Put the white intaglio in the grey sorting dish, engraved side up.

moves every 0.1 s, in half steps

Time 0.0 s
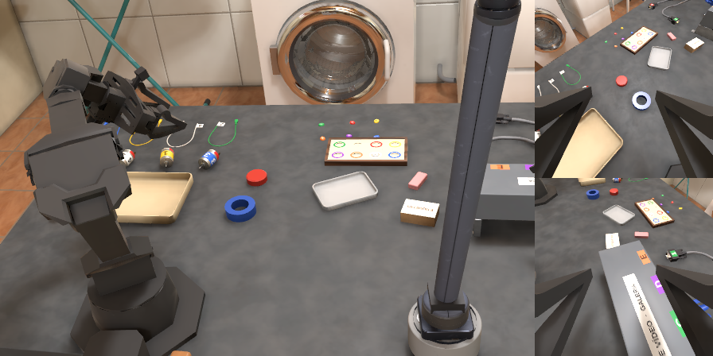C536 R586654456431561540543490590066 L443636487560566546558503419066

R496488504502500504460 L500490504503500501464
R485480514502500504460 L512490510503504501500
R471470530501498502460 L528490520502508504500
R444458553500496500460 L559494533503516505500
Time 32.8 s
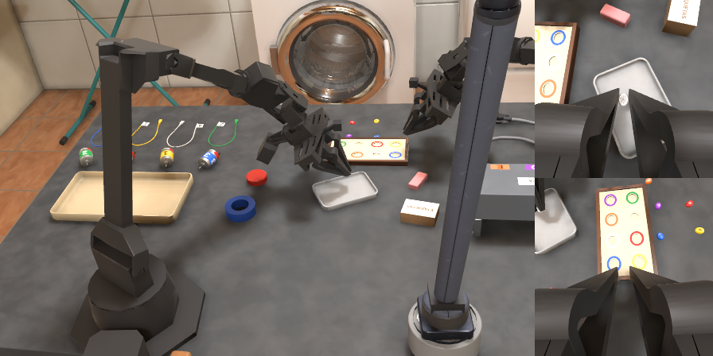C536 R548677519447584511516497599012 L515683496555583493490499401010

R592390487 L491516482
R586404488
R566422489 L503498496
R545438491
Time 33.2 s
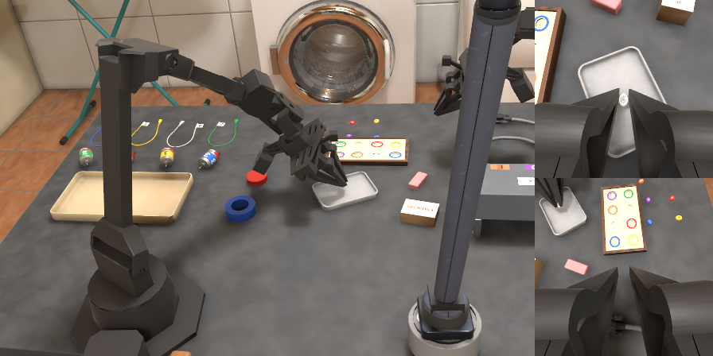C536 R562667517447584512517497599012 L513686494555584493490498400010

R524450495
hold
R503458501
hold
L504496498
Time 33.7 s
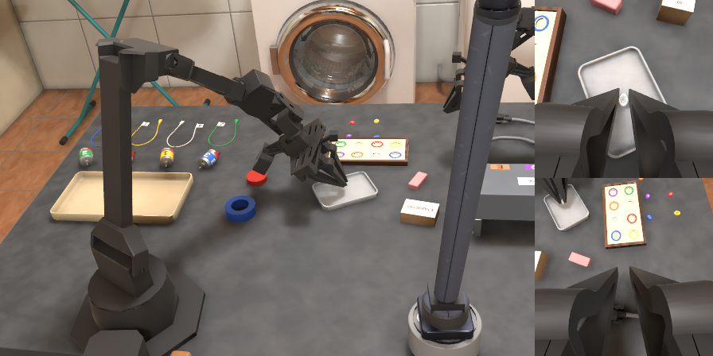C536 R565666516447584511517497599012 L513686494555583493491498400010

L504506498
L505516497
L506518499
L508512498
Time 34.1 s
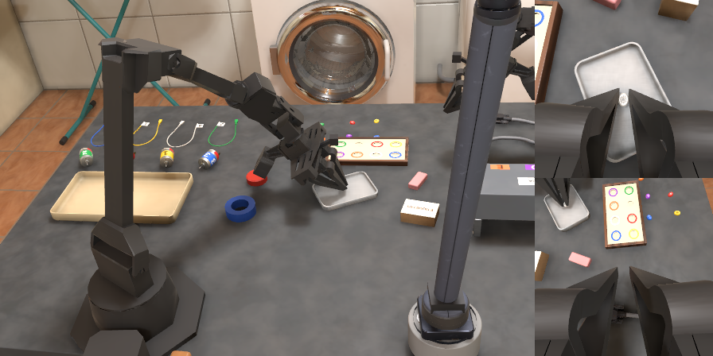C536 R565666516447584511517497599012 L513688494555583493490498400010

hold
hold
hold
L503496501502502499508
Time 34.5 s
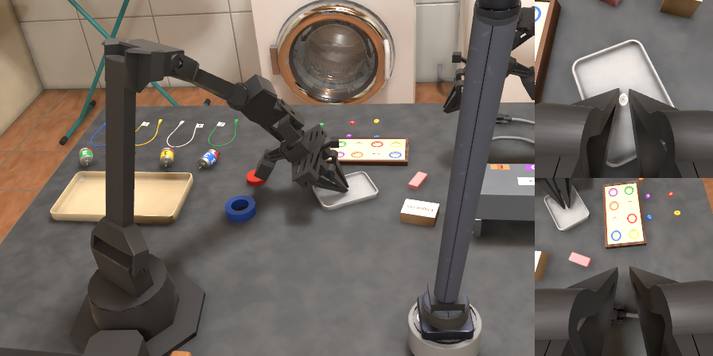C536 R565666516447584511517497599012 L513689494555583493491498400010

L500496504502500499500
hold
L500492504
L505474511504500496500
L509452518508500494500
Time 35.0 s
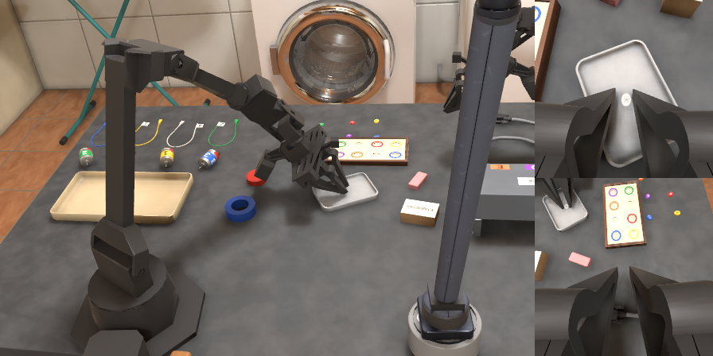C536 R565666516447584511517497599012 L513689494555583493491498400018

L505430520
L498410523
L482392522
L465382520
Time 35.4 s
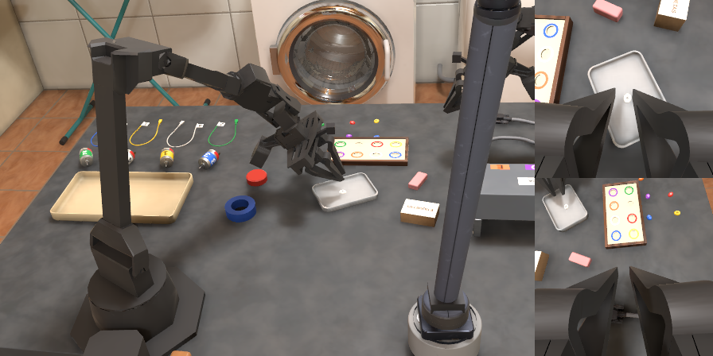C536 R565666516447584511517497599012 L511680495555583493490498401018

L448382517506498495500
L437392512505498497500
L440412510
L449434505504500498500
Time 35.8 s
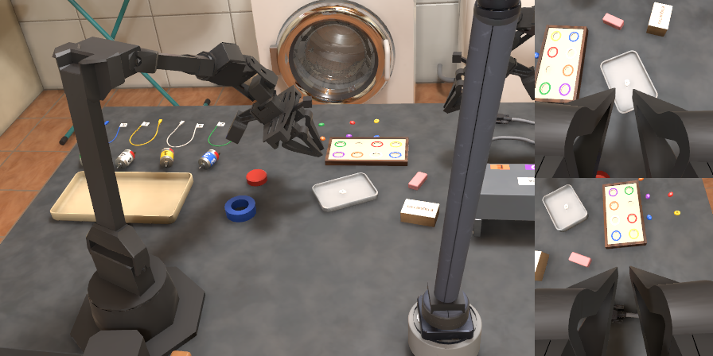C536 R565666516447584511517497599012 L502667496555583494490499400018

L468456503
hold
hold
hold
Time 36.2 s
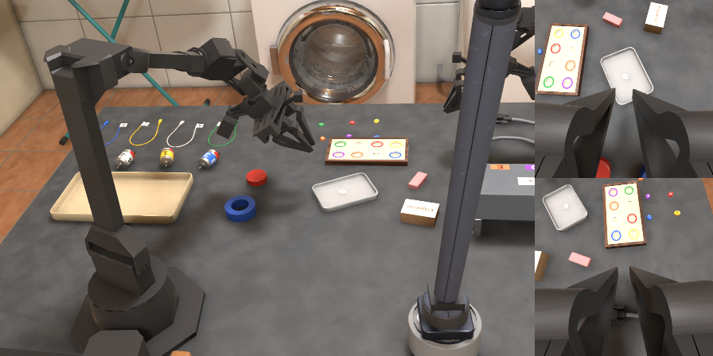C536 R565666516447584511517497599012 L499665496555583493490498400018

hold
hold
hold
hold
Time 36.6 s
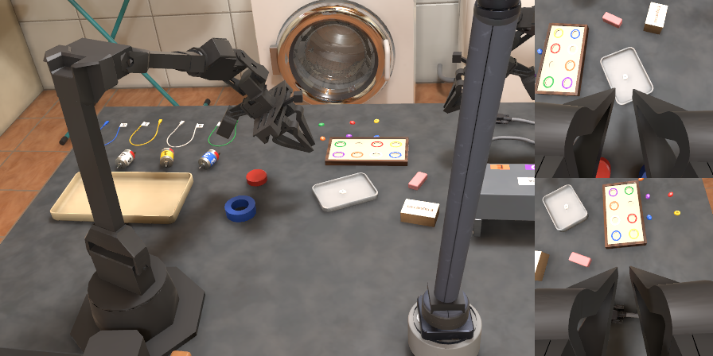C536 R565666516447584511517497599012 L499665496555583493490498400018

hold
hold
hold
hold
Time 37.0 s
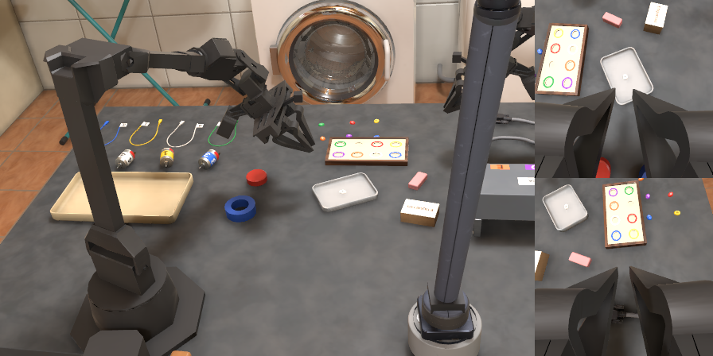C536 R565666516447584511517497599012 L499665496555583493490498400018

done
